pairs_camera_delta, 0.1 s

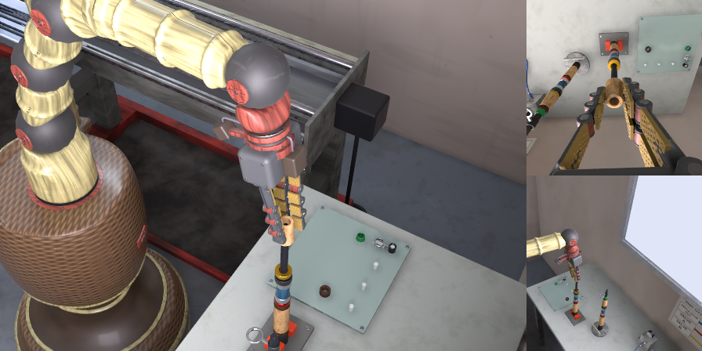R 33 76 987, 14 73 67, 52 -63 57, 25. Camera 1166, 0 -67 -75

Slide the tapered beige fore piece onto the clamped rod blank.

position x=+0 y=+17 z=+20 rotation rx=-0.1 ry=+0.0 rz=+0.0 grip=-6
